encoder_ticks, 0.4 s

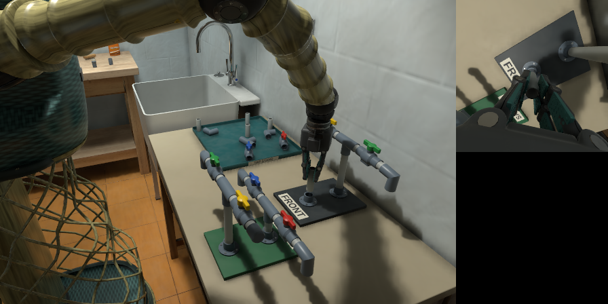R joints 112 40 36 91 110 52 -9, 794 -339 124, -1 0 -100, 71 -70 0, 18. Torso joints 752. Base. Camera 278 -1031 653, 30 82 -48, 94 -35 -2
3318,2497,2453,3085,3304,2637,1946,18,752,0,0,2048

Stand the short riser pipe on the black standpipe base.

3302,2490,2449,3079,3293,2621,1955,0,752,0,0,2048
